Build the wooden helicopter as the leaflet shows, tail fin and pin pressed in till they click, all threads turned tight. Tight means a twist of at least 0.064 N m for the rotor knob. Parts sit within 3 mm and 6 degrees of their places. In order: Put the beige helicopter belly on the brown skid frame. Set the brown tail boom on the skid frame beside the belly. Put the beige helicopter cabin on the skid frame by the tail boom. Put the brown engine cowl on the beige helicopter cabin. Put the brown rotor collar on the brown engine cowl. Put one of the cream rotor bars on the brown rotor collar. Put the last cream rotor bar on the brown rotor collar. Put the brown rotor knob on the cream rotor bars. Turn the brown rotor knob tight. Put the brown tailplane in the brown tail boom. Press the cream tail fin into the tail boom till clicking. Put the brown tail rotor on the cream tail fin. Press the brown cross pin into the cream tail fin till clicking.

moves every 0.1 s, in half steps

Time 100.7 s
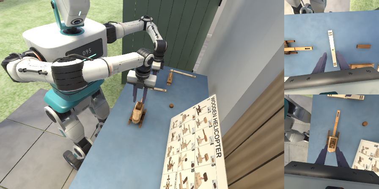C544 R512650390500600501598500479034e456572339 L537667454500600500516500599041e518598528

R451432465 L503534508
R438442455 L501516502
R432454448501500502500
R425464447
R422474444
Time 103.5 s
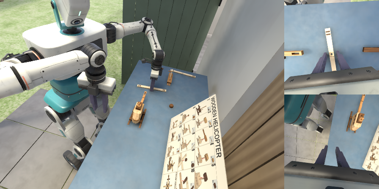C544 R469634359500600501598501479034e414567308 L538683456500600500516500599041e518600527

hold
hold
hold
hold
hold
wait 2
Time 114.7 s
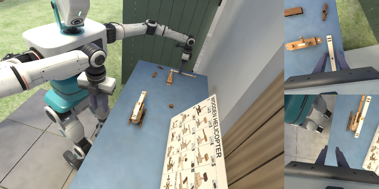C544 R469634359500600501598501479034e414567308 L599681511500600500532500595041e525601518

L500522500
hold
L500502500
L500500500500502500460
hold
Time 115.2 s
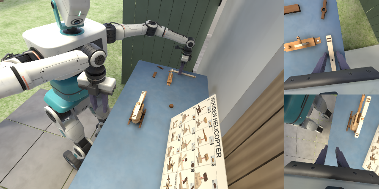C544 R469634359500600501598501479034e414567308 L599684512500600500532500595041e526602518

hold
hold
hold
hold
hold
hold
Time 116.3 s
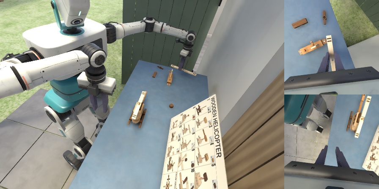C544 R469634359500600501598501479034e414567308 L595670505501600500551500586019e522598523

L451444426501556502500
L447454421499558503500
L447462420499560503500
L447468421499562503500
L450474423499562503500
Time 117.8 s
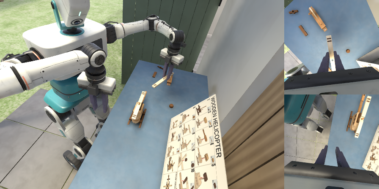C544 R469634359500600501598500479034e414567308 L553648441501600501571500429019e528591513

L451492424501560502500e526490450
L450492423498560501500e524486444
L449494419498560501500e523484436
L445494416498560501500
L445496414498558501500
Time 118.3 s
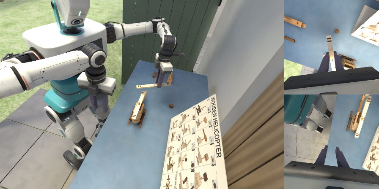C544 R469635359500600501598501479034e414567308 L539646419501600500520500402019e535588496

L442498413500558500500
L441500411500554500500
L443502410498546501500e505490411
L445508414498534501500e500492413
L450514423498522501500e495500419
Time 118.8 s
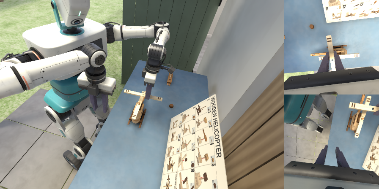C544 R469634359500600501598501479034e414567308 L522647395501600501477501403019e538585470

L466522449498512501500e496504448
L485526476e499508479
L495516493e501508497
Le501508497
hold
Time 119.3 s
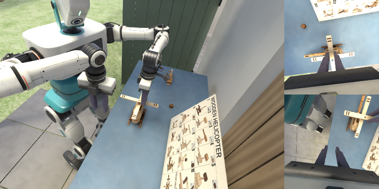C544 R469634359500600501598501479034e414566308 L519651389500600500473500404019e537587462

hold
hold
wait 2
L502502499
L504504499
L504506499
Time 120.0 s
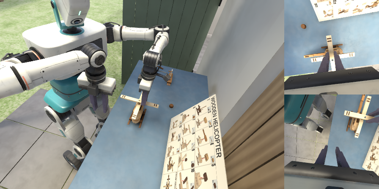C544 R469635359500600501598501479034e414566308 L520652389500600500474500404019e537588462

L502508499
L500510500
L500510500
L499508498
L499506498
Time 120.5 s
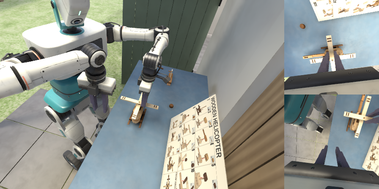C544 R469635359500600501598501479034e414566308 L520654389500600500474500404019e538589462

L498506501
L498506501
L500506500
L502504499
hold
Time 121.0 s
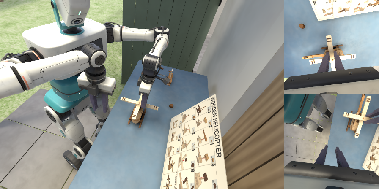C544 R469635359500600501598501479034e414566308 L520655389500600500474500404019e538590462

L503500501
L503502501
L501504502
hold
L498502501
L497502499
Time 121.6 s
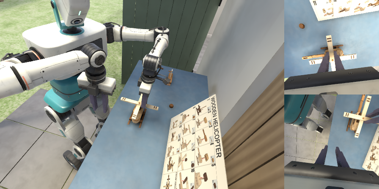C544 R469635359500600501598501479034e414566308 L520656389500600500474500404019e538590463

L497504497
L499502498
L501502502
L503502501
L503502503
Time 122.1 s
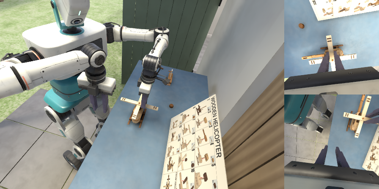C544 R469635359500600501598501479034e414566308 L520656389500600500473500404019e538590462

L503504501
L500504500
hold
hold
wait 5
L500502500
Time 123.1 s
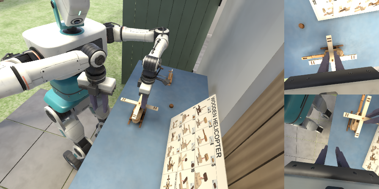C544 R469635359500600501598501479034e414566308 L520657389500600500474500404019e538590462

hold
hold
hold
L500500500498500501514
hold
hold
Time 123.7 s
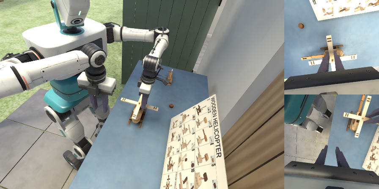C544 R469635359500600501598501479034e414566308 L520657389500600499474499404027e538591463

hold
hold
hold
L501490502500496500500
L501472502502492499500
L514460508502480499500
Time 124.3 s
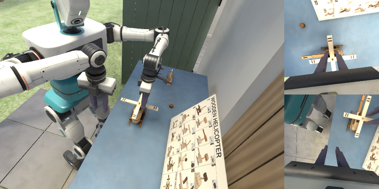C544 R469635359500600501598501479034e414566308 L520654390500600499476499403033e538589463

L535464519500460500500e500476528
L548476527500444500503
L551490528500440500500
L548498527500442500505
L548504525500440500500
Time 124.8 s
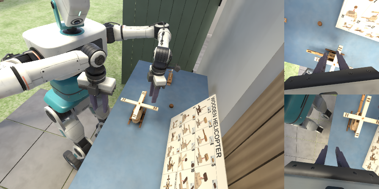C544 R469635359500600501598501479034e414567308 L532648396500600499525499403038e538586471

L545508524500440500500
L543510525502442499500e499498522
L541510523502442499503e499496520
L540510521500440500500e499500522
L540514521500440500500
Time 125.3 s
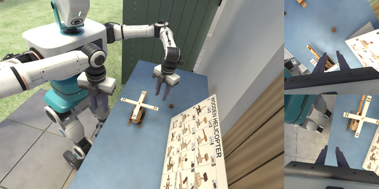C544 R469634359500600501598500479034e414567308 L544651403500600500574500433041e538587478

L538516522500442500500
L537518520500442500504
L537518520500440500500
L540520521502440499500
L540524521502440499500
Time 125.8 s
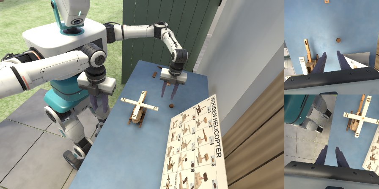C544 R469635359500600501598501479034e414567308 L555656409500600500599500484045e538590482

L540528521499440498504e500506511
L540530521499442498500e499504513
L540538521500442500500
L537550520500442500500
L530552517500454500500
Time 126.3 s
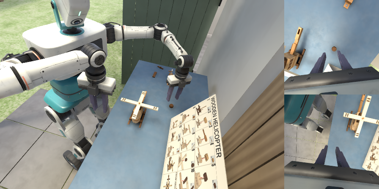C544 R469635359500600501598501479034e414567308 L566666415500600500592500540049e538593484

L516544509499476498500
L506528504
L503510501500500500500
L500502500
hold
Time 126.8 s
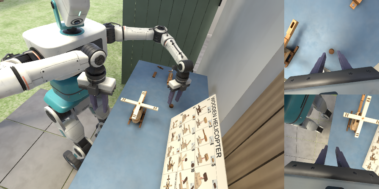C544 R469635359500600501598501479034e414567308 L568673416500600500587500550049e538596484

hold
hold
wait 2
L502516499500504500500
L502532499500508500500
L500536500500508500500
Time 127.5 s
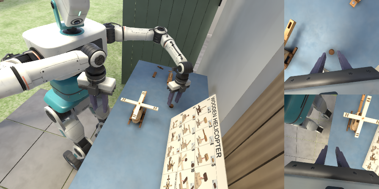C544 R469635359500600501598501479034e414567308 L568675416500600500588500548049e539598484

L500534500500506500500
L500528500500504500500
L498522501
L500510500
hold
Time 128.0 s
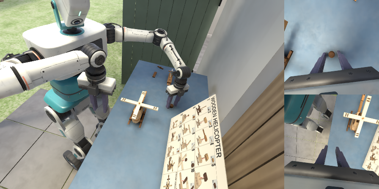C544 R469635359500600501598501479034e414567308 L568683416500600500590500544049e539601483

hold
L500500500500500500460
L500500500500500500460
L500500500500500500460
hold
L500500500500500500465
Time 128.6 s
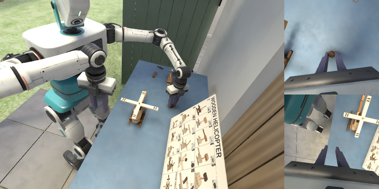C544 R469635359500600501598501479034e414567308 L568683416500600500590500544026e539601483

hold
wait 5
R520502508510504498500 L500476500500492500500e501484504
R541508519521510494490 L495448498500482500500e498470507
R555532529534516489500 L482426492500466500500e498466507
R564556534546520485481 L469414486500452500500e498464505
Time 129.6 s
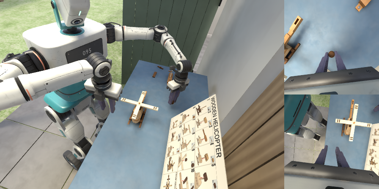C544 R479639364506598521596501470034e415572306 L565670415501600500579500561026e538596485

R563566532551522481500 L456418480501444502500e497464499
R556566530550524479473 L447430477501440502500e498468490
R551566528549524476500 L441442473501438502500e499474485
R546568528550524473467 L438452472501438502500e498474484
R542576527547522472500 L436460471501438502500e498472477
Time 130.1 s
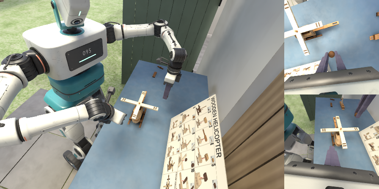C544 R494658372533574558587501451000e407596299 L550653408500600500533500594026e538587482

R537580525542520474500 L433466469501438502500
R527572520527516481500 L429470469500438500500
R518560515511510490500 L425474466500436500500
R514544514 L420480463501436502500
R509532514502500499500 L413486462499440503500
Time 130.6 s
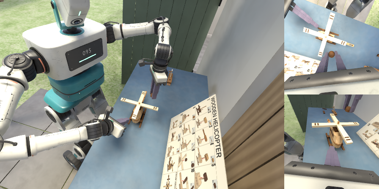C544 R500675377546559566582500443000e404613300 L529646398500600501474500597026e537581474

R505518509 L413496460498448501500e491476452
L418508462500458500500
R500500500 L444520476500476500500
L474526488499492503500
L492520496499498503500
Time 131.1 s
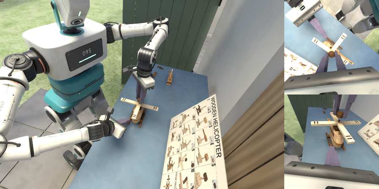C544 R500676378546559567582500443000e405615300 L514650391500600500450500587026e535578463

hold
hold
hold
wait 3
R502508506 L502506499
R505514509 L502512499
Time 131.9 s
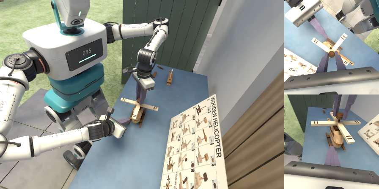C544 R500677379546559567582500443000e405616300 L514651391500600500450500587026e536579463

R505516509 L502514499
R502516506 L500510500499500498500
R501516504
R500514500
R499516498
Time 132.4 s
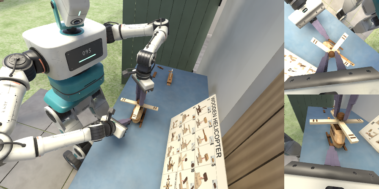C544 R501679380546558567582500443000e407618301 L514653391501600500450501587026e536579463

hold
hold
L502502499501546502500
L502502499501592502500
L500502500500606500500e503510501
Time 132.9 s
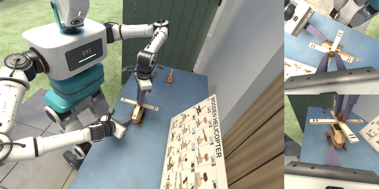C544 R501679380547557567582500443000e407618301 L514653391500600500482500598026e536581463

L500502500500608500500
L500502500500608500500
L502502499501608502500e503510501
L502502499501608502500
L500502500500608500500
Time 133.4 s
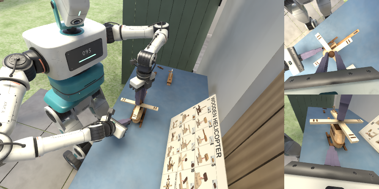C544 R501679380547557567582500443000e407618301 L514653391500600500576500565026e537584463

L500502500500608500500
L502502499500608500500e501510497
L502502499500608500500
L500502500500608500500
L500502500500608500500e501504504
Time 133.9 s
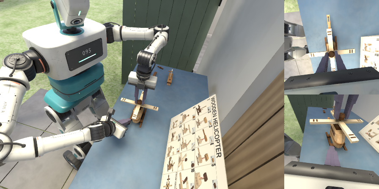C544 R501679380547557567582500443000e407618301 L514653391500600500595500468026e537588463

L502502499500608500500
L502502499500608500500
L502502499500608500500
L502502499500608500500e501504504
L502502499500608500500
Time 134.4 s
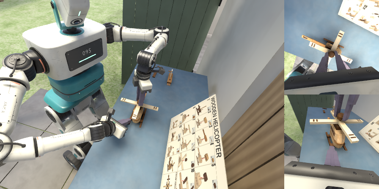C544 R501679380547557567582500443000e407618301 L514653391500600500521500402026e538590462

L502502499500608500500
L502502499500610500500
L502502499500608500500e501502504
L502502499500608500500
L502500499500608500500
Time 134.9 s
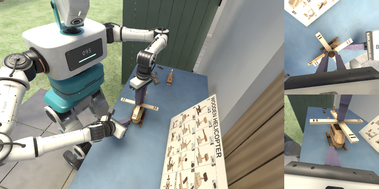C544 R501679380547557567582500443000e407618301 L514653391500600500427500432026e538591462

L502500499500600500500
L502500499500562500500
L500500500500522500500
hold
hold
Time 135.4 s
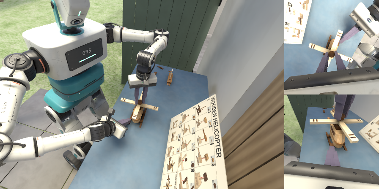C544 R501679380547557567582500443000e407618301 L514653391501600500403501475026e538593462

L502500499501500502510
hold
hold
hold
L500502500500492500500
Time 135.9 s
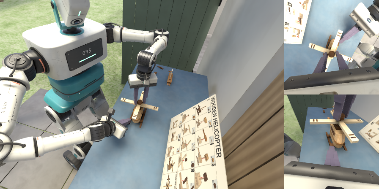C544 R501679380547557567582500443000e407618301 L514653391500600500403500475036e538593462

L502502499500452500500e500490504
Re506494500 L502502499500410500500
L502500499500392500500
L500500500500388500500
L500502500500388500500
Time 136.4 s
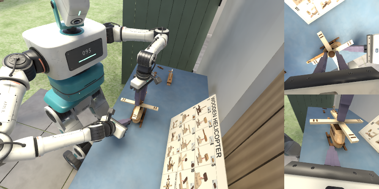C544 R501679380547557567582500443000e407617301 L514653391500600500450500414036e538591462

L502500499500388500500
L502500499500388500500e499488503
L502502499500388500500
L500502500500388500500
L502500499500388500500
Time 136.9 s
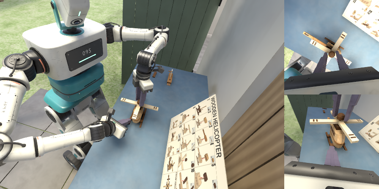C544 R501679380547557567582500443000e407617301 L514653391501600500552499415036e538589463

L502500499500388500500e498486501
L502500499500388500500
L500500500500390500500
L500502500501390502500
L499502498501388502500e499486503
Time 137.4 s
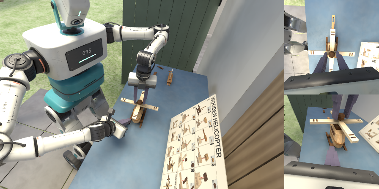C544 R501679380547557567582500443000e407617301 L514653391500600500600500504036e537587463

L501500497500388500500
L502500499500388500500
L502502499500388500500
L502502499500388500500e497488499
L500500500500388500500
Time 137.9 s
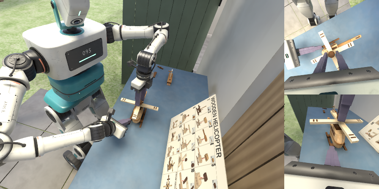C544 R501679380547557567582500443000e407617301 L514653391501600500544500590036e537583463

L500500500500388500500
L502500499500396500464e496484501
L502502499500436500500
hold
L500500500500498500500
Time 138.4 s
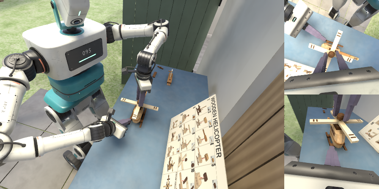C544 R501679380547557567582500443000e407617301 L514653391500600500474500597036e536580463

hold
L502500499500500500500
L502500499500508500500
L502500499500544500500
L502500499500582500500
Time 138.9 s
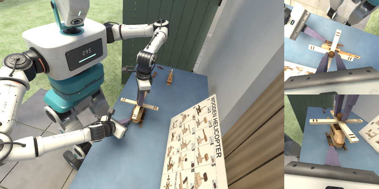C544 R501679380547557567582500443000e407617301 L514653391501600500489500599026e536581463

L500500500500598500500
L500500500500602500500e503510501
L502500499501602502500
L502500499501602502500
L500500500500602500500e501504504
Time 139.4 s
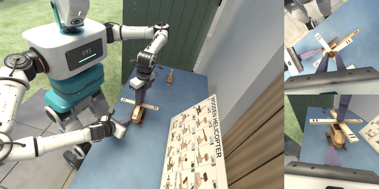C544 R501679380547557567582500443000e407617301 L514653391500600500575500566026e537585463

L500500500500602500500
L500500500501602502500
L500500500501602502500
L500500500501602502500e501504504
L500500500501602502500
